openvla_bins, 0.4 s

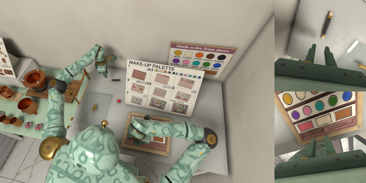R 15 257 837, 5 52 85, 96 21 -19, 27. L -214 -120 1094, 5 52 86, 4 85 -52, 27. Base. Camera 935, -5 -52 -86

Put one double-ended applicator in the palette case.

128 128 128 128 128 128 62 127 128 128 128 128 128 62 116 140 108
